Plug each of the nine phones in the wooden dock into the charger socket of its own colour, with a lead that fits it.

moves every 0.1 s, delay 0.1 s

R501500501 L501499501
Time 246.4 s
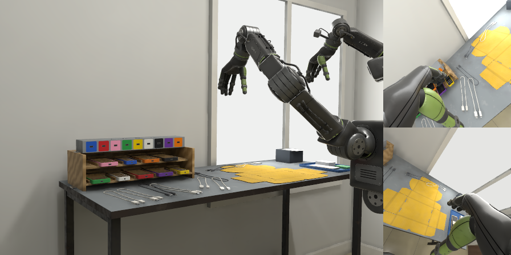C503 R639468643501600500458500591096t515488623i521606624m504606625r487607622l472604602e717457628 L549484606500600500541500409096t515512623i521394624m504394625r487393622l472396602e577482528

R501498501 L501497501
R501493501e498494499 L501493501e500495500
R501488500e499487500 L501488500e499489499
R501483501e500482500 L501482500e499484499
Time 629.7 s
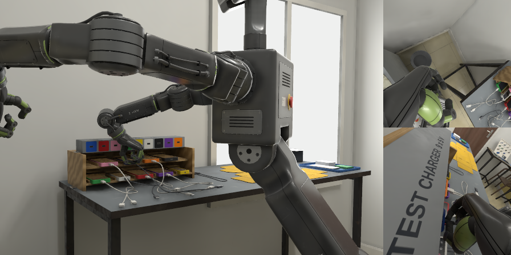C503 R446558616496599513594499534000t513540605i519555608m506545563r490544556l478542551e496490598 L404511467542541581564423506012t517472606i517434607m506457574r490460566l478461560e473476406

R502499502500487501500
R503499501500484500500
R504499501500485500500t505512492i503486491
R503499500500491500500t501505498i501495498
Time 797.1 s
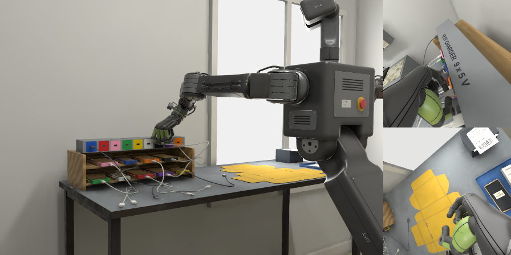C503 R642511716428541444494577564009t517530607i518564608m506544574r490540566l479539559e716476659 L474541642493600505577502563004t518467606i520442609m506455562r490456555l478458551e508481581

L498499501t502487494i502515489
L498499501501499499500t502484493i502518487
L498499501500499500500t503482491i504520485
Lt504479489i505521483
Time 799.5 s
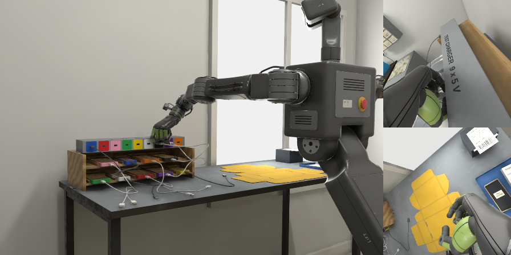C503 R642511716428541444494576564009t517530607i518564608m506544574r490540566l479539559e716476659 L471541646490599502569506572002t512465606i518441609m506455563r490457556l478458551e517484592

L498498504
hold
hold
hold
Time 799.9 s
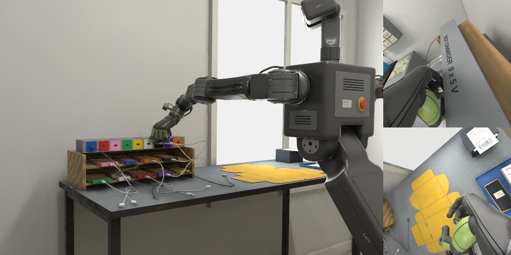C503 R642511716428541444494577564009t517530607i518564608m506544574r490540566l479539559e716476659 L470541647490599502569506572000t510464605i519442608m506455563r490457556l478458551e518485593

hold
hold
hold
hold
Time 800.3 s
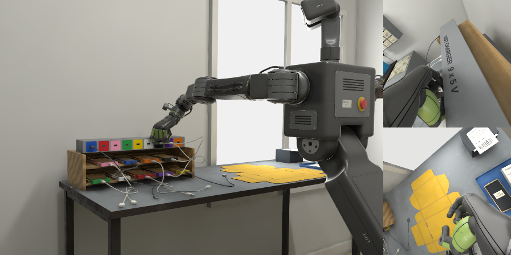C503 R642511716428541444494577564009t517530607i518564608m506544574r490540566l479539559e716476659 L470541647490599502569506572000t510463605i519441608m506455563r490457556l478458551e518485593

hold
hold
hold
L500498500500503500500t511479486i505524482m500500499
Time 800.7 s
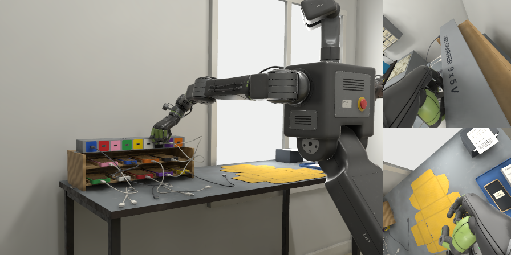C503 R642511716428541444494577564009t517530607i518564608m506544574r490540566l479539559e716476659 L470541647490599502569506572000t510463605i519441608m506455563r490457556l478458551e518485593

L501498498501506501500t511481488i505522484
L502498497501508501500t510483489i504520486
L502498495500509500500t509484490i504519487
L503498494500509500500t508484491i504519488
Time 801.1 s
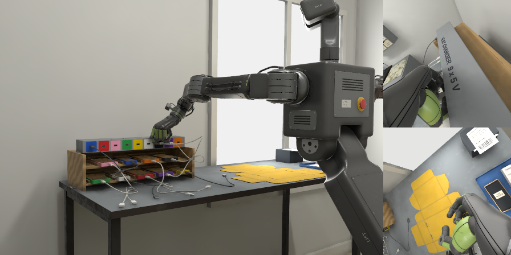C503 R642511717428541444494577564009t517530607i518564608m506544574r490540566l479539559e716476659 L471541646489599503575506565001t513464605i518441609m506455562r490457556l478458551e513483588

L503498492501507500500t506485492i504518489
L504499491501504500500
L505499491t503488494i503514492
L504499493t502493497i502510495r500500499l500499500
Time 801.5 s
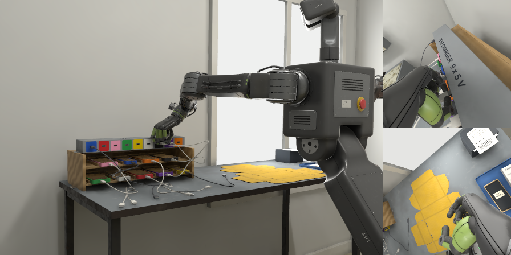C503 R642511716428541444494577564009t517530607i518564608m506544574r490540566l479539559e716476659 L473541644489599505581506559003t517466606i518442609m506455562r490457556l478458551e508481582

L502499495t502493497i502509495
hold
Lt501492496
L500499498
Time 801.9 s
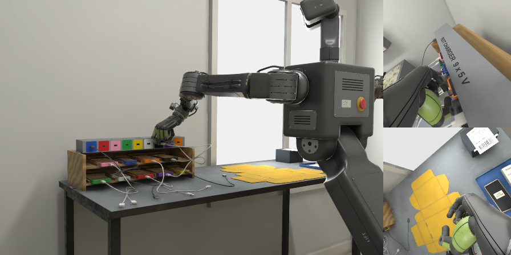C503 R642511716428541444494577564009t517530607i518564608m506544574r490540566l479539559e716476659 L473541642489599505581506559004t517467606i519441609m506455562r490457555l478458550e507481580

hold
hold
hold
hold
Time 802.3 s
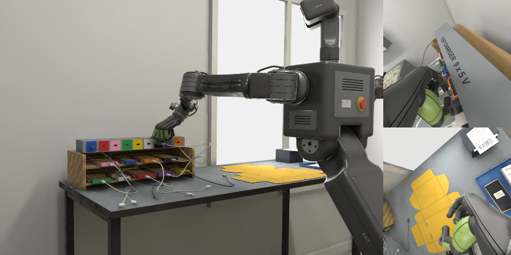C503 R642511716428541444494577564009t517530607i518564608m506544574r490540566l479539559e716476659 L473541642489599505581506559004t517467606i519441609m506455562r490457555l478457550e507481580

Lt500493496r500500501l500501500
hold
L503499494
L509498485
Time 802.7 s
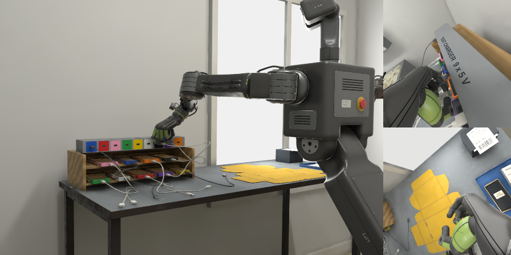C503 R642511716428541444494577564009t517530607i518564608m506544574r490540566l479539559e716476659 L474541641489599505581506559003t516466606i519441609m506455562r490457556l478458550e507480579

L514494480500501500500
L518488481500503500500
L526484489501509499500t501492496
L537483499501516499500t501491496i502511494
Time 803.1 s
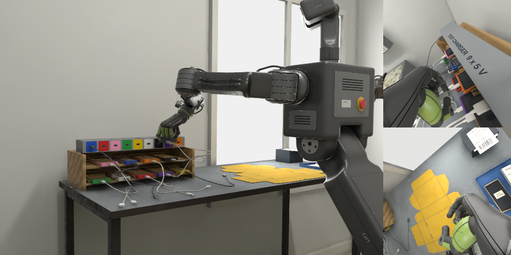C503 R642511716428541444494577564009t517530607i518564608m506544574r490540566l479539559e716476659 L481537635489599506583506555003t515466606i519441609m506455562r490457556l478458550e503478572

L547490506502520499500t501489495i502513493
L554501508502522499500t502488494i502514492
L552516508502522499500t502486493i502515490
L545532507502522498500t503488493i503514491
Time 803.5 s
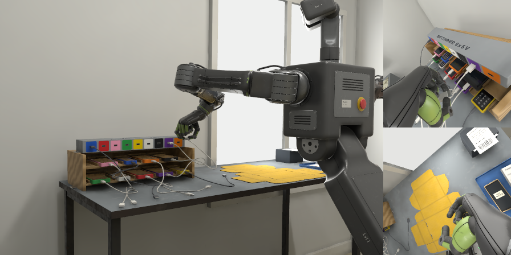C503 R642511716428541444494577564009t517530607i518564608m506544574r490540566l479539559e716476659 L505537639493599512597504523002t514466606i520442609m506455562r490457556l478458550e503476571

L540542505501523498500t503489495i501512493
L539545505501523498500t504492496i501510494
L537545505502522498500t503493497i502509495r500500499
L533545505502522498500t503492496i500510494
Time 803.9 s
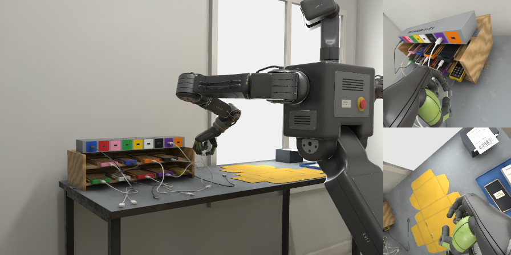C503 R642511716428541444494577564009t517530607i518564608m506544574r490540566l479539559e716476659 L521554641499599515600502493002t513466606i520442609m506455562r490457556l478458550e504483573

L526543503502519498500t503490495i501512493
L517539501502515498500t503488494i501514492
L509531500501510499500t503487493i501515491
L503521499t504486492i500515490
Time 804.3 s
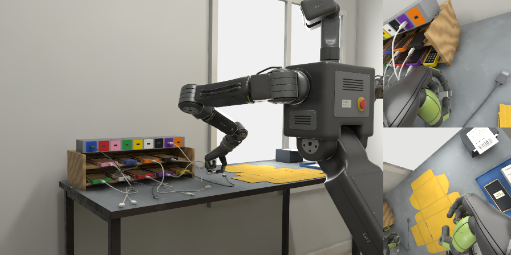C503 R642511716428541444494577564009t517530607i518564608m506544574r490540566l479539559e716476659 L531573643505599516595500467002t513465605i523442609m506455562r490457555l478458550e505493576

L500513499t505488494i499513492
L500509499t505493497i500510495
L500506499t504495498i502509496
hold
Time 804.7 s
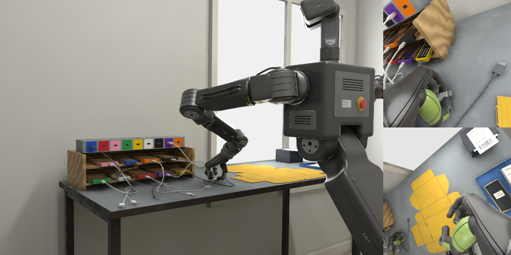C503 R642511716428541444494577564009t517530607i518564608m506544574r490540566l479539559e716476659 L532579643506599516594500466002t514466606i518441609m506455562r490457555l478458550e507497576

Lt502494497
hold
hold
Lt501497498i501505497
Lt500499500i500501500
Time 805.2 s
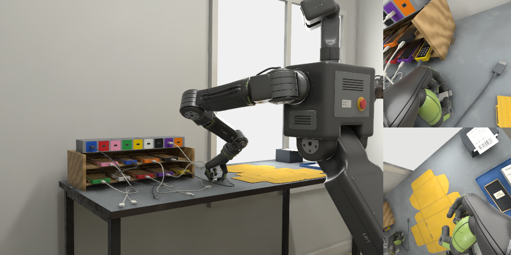C503 R642511716428541444494577564009t517530607i518564608m506544574r490540566l479539559e716476659 L532579643506599516594500466003t514466606i519441609m506455562r490457555l478458550e507498576

Lt500502500i500498500
Lt500505501i500496500
Lt501510500i499490499m500501503r500501502l500501501
Lt502509500i498490498m500501506r500502506l501501503
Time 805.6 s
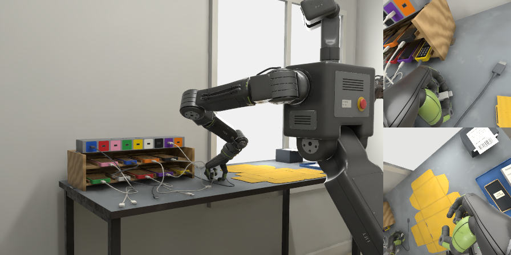C503 R642511716428541444494577564009t517530607i518564608m506544574r490540566l479539559e716476659 L532579643506599516594500466008t514470607i519438609m506455562r490457555l478459550e507498576

Lt502503500i498495499r500501504l501502506
Lt502499500i499500499m500500506r500503504l501501504
L500497499m500500506r500501505
L500493499m500500505l500500502
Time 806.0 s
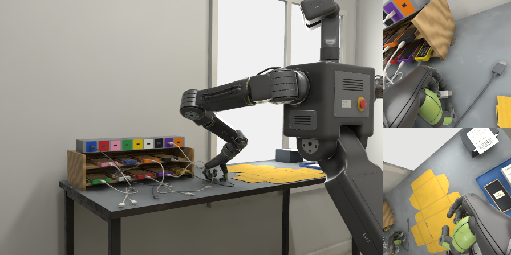C503 R642511716428541444494577564009t517530607i518564608m506544574r490540566l479539559e716476659 L532579643506599516594500466016t516475607i517431608m506456571r490460562l478460555e507497576

L499489497r500499503
L497486493r500500502
L496485489m500500501l500500502
L495486485
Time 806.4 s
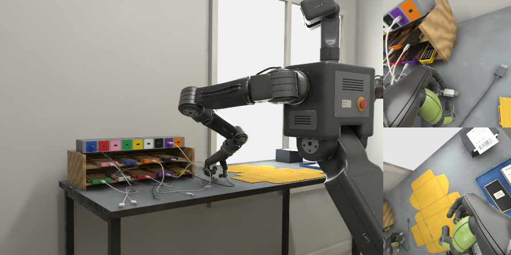C503 R642511716428541444494577564009t517530607i518564608m506544574r490540566l479539559e716476659 L531574641506599516594500466016t517474607i517431608m506456574r490460565l478461557e505495575

L495490486
L497495493l501500501
hold
hold
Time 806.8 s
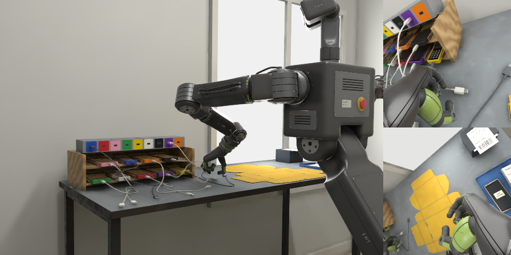C503 R642511716428541444494577564009t517530607i518564608m506544574r490540566l479539559e716476659 L529571637506598516594500466016t517474607i517431608m506456574r490460566l479461559e503492571

hold
hold
hold
hold
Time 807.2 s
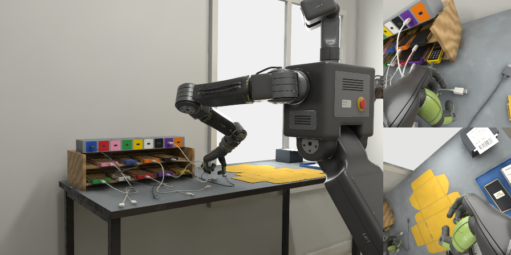C503 R642511716428541444494577564009t517530607i518564608m506544574r490540566l479539559e716476659 L530571638506598516594500466016t517474607i517431608m506456574r490460566l479461559e503492571

hold
hold
hold
hold
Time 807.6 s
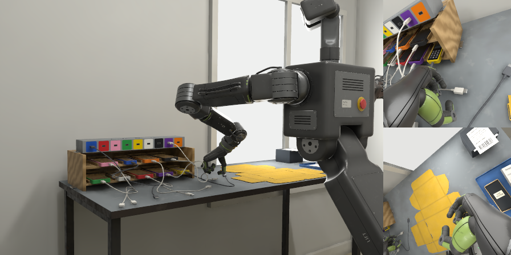C503 R642511716428541444494577564009t517530607i518564608m506544574r490540566l479539559e716476659 L530571638506599516594500466016t517474607i517431608m506456574r490460566l479461559e503492571

hold
hold
L498495499502505499500
L497490499504509498500
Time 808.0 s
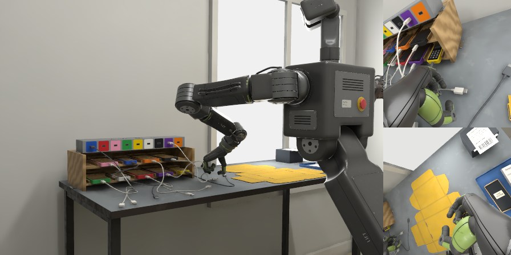C503 R642511716428541444494577564009t517530607i518564608m506544574r490540566l479539559e716476659 L529570638507598517593500463016t517474607i517431608m506456574r490460566l479461559e502492569

L496488499505511497500
L495488500506513496500
L493490501507516496500
L492494501508519495500
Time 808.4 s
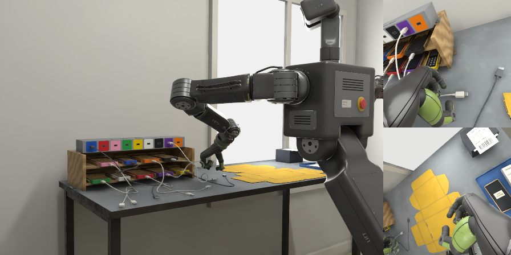C503 R642511716428541444494577564009t517530607i518564608m506544574r490540566l479539559e716476659 L528566638514596523585500448016t517474607i517431608m506456574r490460566l479461559e499489562

L492501501508519494500
L492508501506517494500
L494511501505514495500
L496510501504511495500e499509488
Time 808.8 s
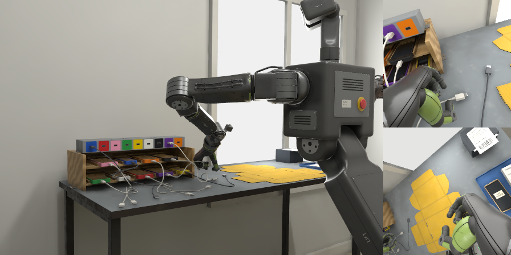C503 R642511716428541444494577564009t517530607i518564608m506544574r490540566l479539559e716476659 L525567640529592527568500427016t517474607i517431608m506456574r490460566l479461559e496489549

L497508500503508496500e500511491
L497506500503506497500e500508493
L498503499502504499500e500504497
hold
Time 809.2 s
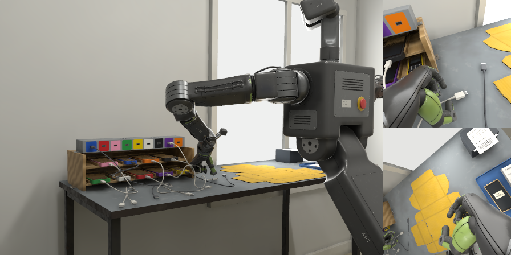C503 R642511716428541444494577564009t517530607i518564608m506544574r490540566l479539559e716476659 L524571640537589527559500419016t517474607i517431608m506456574r490460566l479461559e496492545

L500499499
hold
hold
hold
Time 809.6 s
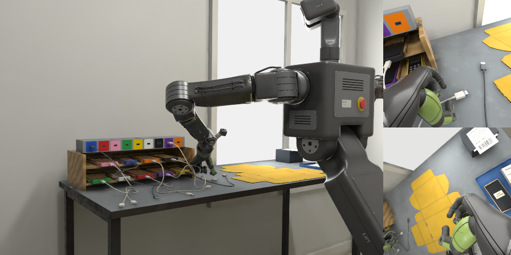C503 R642511716428541444494577564009t517530607i518564608m506544574r490540566l479539559e716476659 L524571640536589527559500419016t517474607i517431608m506456574r490460566l479461559e496493545

hold
hold
hold
hold
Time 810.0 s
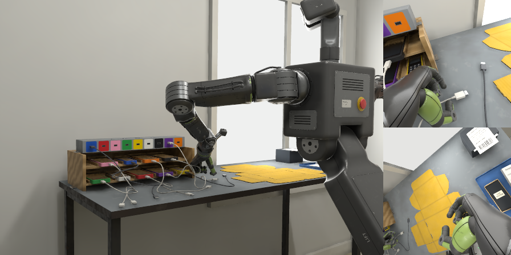C503 R642511716428541444494577564009t517530607i518564608m506544574r490540566l479539559e716476659 L524571640536589527559500419016t517474607i517431608m506456574r490460566l479461559e496493545

hold
hold
L500500499
L503502501497500504500
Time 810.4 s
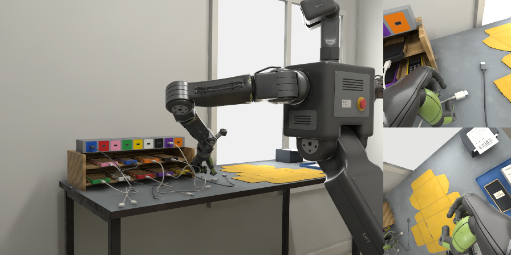C503 R642511716428541444494577564009t517530607i518564608m506544574r490540566l479539559e716476659 L524571640536589527559500419016t517474607i517431608m506456574r490460566l479461559e496493545

L506503504493500509500
L508504506492501512500
L508505506491501513500
L508506506491501512500
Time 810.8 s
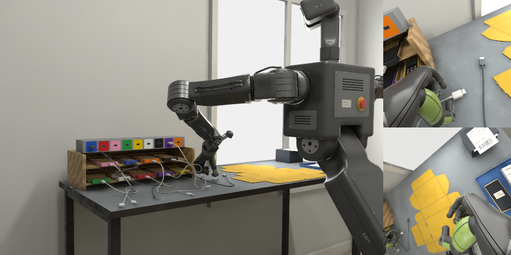C503 R642511716428541444494577564009t517530607i518564608m506544574r490540566l479539559e716476659 L526573642524596517558500419016t517474607i517431608m506456574r490460566l479461559e497492553

L507508504493501511500
L504509502496500507500
L501510500
L500508499
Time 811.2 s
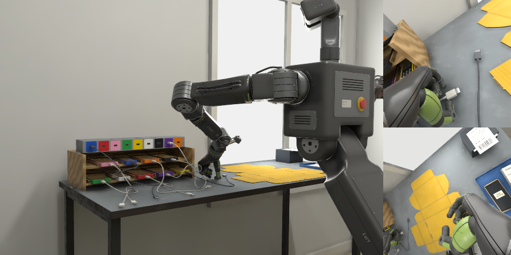C503 R642511716428541444494577564009t517530607i518564608m506544574r490540566l479539559e716476659 L528578644511599508558500418016t517474607i517431608m506456574r490460566l479461559e500492564

L500506498
L500503499
hold
Li500501500
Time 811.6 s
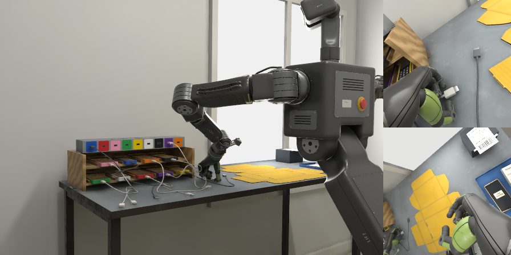C503 R642511716428541444494577564009t517530607i518564608m506544574r490540566l479539559e716476659 L528579644511599508558500418016t517474606i517431608m506456574r490460566l479461559e500493565

Lt501500501
hold
hold
L500502498
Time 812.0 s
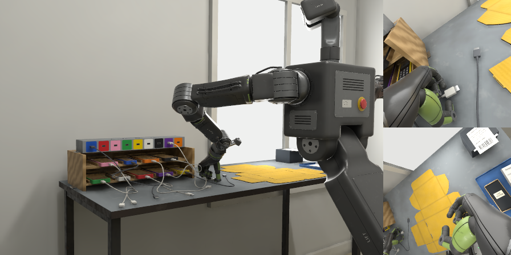C503 R642511716428541444494577564009t517530607i518564608m506544574r490540566l479539559e716476659 L528579644511599508558500418015t517474606i517432607m506456574r490460566l479461559e500493565

L500501498t501495501i500505501
hold
Li501505500
Lt500497500i501506500
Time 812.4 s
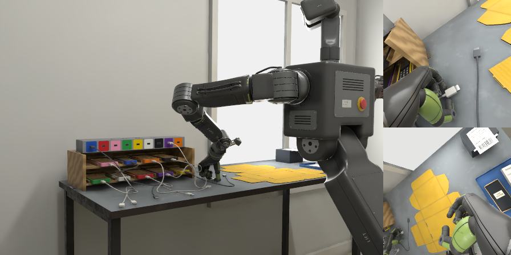C503 R642511716428541444494577564009t517530607i518564608m506544574r490540566l479539559e716476659 L528579644511599508558500418011t517472607i517436608m506456574r490460566l479461559e500493565

hold
Lt500498500i500505500
Lt500497500i500505500
Lt500499500i500501500
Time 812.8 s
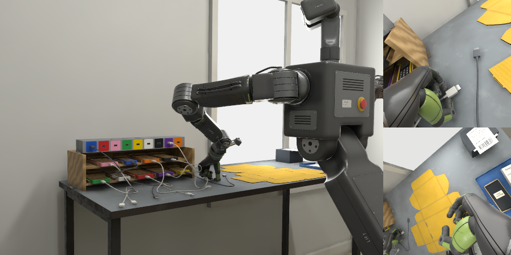C503 R642511716428541444494577564009t517530607i518564608m506544574r490540566l479539559e716476659 L528579644511599508558500418006t517470607i518441608m506456574r490460566l479461559e500493565

Lt501497499i501504498m500500499r500500499
Lt501493496i502507495m500500497r500500497l500500497
Lt501490495i502510494
L500497499t501492496m500500497r500500497
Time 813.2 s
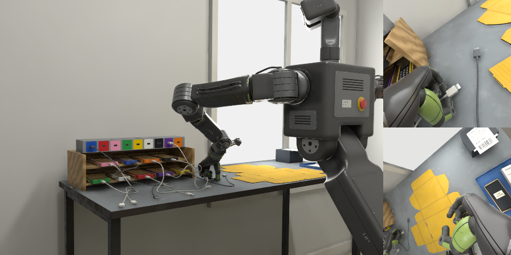C503 R642511716428541444494577564009t517530607i518564608m506544574r490540566l479539559e716476659 L528579644511599508558500418003t518467606i519442607m506456572r490460563l479461557e500493564

L499493499t500491496i501511495m500500497r500500497l501499498
L499489499t500492496i501509497m500500497r500500497l501499498
L500486499t500495498i500503500m500500497r500500497l501499498
L500484499t500499500i500500502m500500497r500500497l500500498
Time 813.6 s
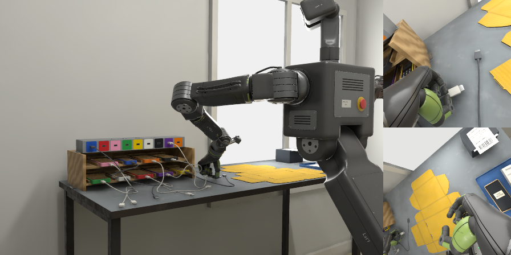C503 R642511716428541444494577564009t517530607i518564608m506544574r490540566l479539559e716476659 L528576644511599508558500418000t518463604i520449604m507456568r491460560l479460554e500491564

L500484499t500498500i500501502m500500497l500500498
L500490499m500500497r500499498l500500498
L500496499t500496499i500503500m500500497
Lt500495498i500503499m500499498r499499499l500499499
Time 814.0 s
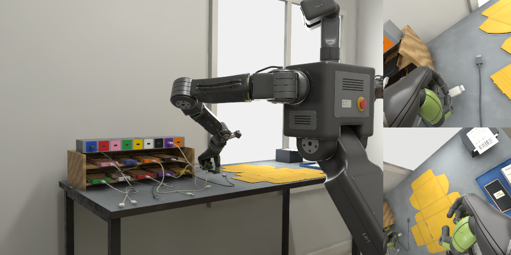C503 R642511716428541444494577564009t517530607i518564608m506544574r490540566l479539559e716476659 L528571644511599508558500418000t518463606i520450606m507456564r491459558l479460552e499488563

Lr499499499l500499499
L501498498t500494497i501504498
L505493497500495500500t500491495i501507496r500498499
L509488497500490499500t501490495i502508496
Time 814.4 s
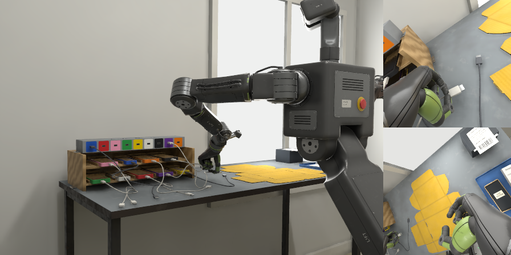C503 R642511716428541444494577564009t517530607i518564608m506544574r490540566l479539559e716476659 L529571644511599508558500419000t518462606i520450606m507455563r490458557l478459551e499488563

L510483496500486499500t500490495i501508496e503495509
L506480494501483499500t500490495e502492507
L494475491501479498500t501488493i502510494e500490501
L482471488501475498500t501489494i502509494e497489495
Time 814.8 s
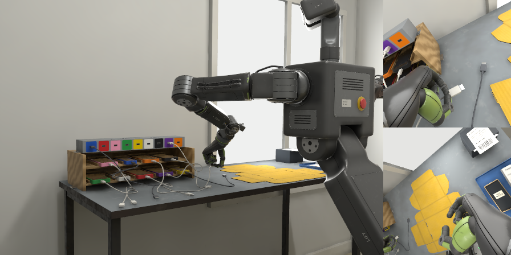C503 R642511716428541444494577564009t517530607i518564608m506544574r490540566l479539559e716476659 L532563642511599512576499435000t518461606i520451606m507455563r490457556l478459551e500486566

L475468486501472498500t501487493i502511493e497487491
L471467486501471498500t501484491i503513491e497484491
L470468486501471498500t502482489i504515489
L470468487501471498500t502480487i504517487
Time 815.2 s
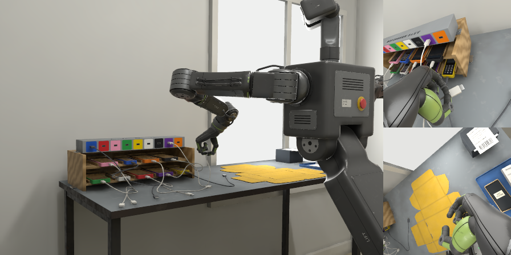C503 R642511716428541444494577564009t517530607i518564608m506544574r490540566l479539559e716476659 L519548636507598518597497477000t518460606i520451607m507455563r490457556l478459551e498479561

L468470486502471498500t503479485i505519485
L466474484502472498500t503478484i505520483
L464479483502472499500
L462485483502472499500t502482488i504517487m500499499r500499499l500499499
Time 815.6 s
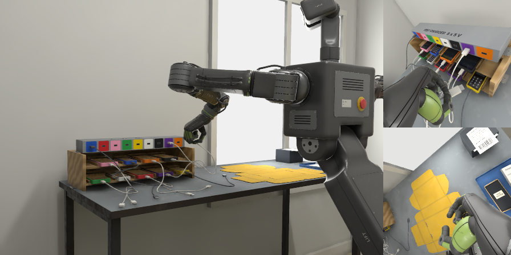C503 R642511716428541444494577564009t517530607i518564608m506544574r490540566l479539559e716476659 L506537631503597523599494515000t518460606i520451607m507455563r490457556l478459551e497476557

L462496483502471499500t502485490i503514489
L462506485502473500500t501489494i502511493
L467511497501480500500i502510493
L472512511501488501500t501489494
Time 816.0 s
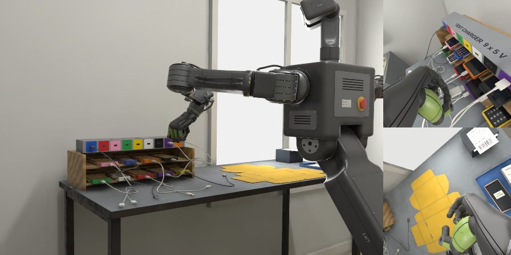C503 R642511716428541444494577564009t517530607i518564608m506544574r490540566l479539559e716476659 L489537625494597525584492554000t518460606i520451607m507454562r490456555l478458550e497476554

L479509519501495501500t501488493i502511492
L484505519t502486491i503513490
L489503516t502484489i503515488
L491502512t502484490i503514489
